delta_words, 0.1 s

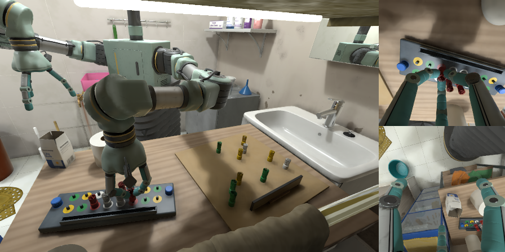R -491 212 567, 0 100 0, 92 0 -38, 142, tips 0 -82 147, 71 41 147, -71 41 147. L -136 350 298, 0 100 0, -57 0 -82, 9, tips 0 12 145, 11 -6 145, -11 -7 145. Base. Camera 413, 1 48 88, 100 -3 0

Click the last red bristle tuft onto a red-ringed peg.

R right 0 tipaway 0 L down 10 open 6t500479486i472516477m528516478 B500500500
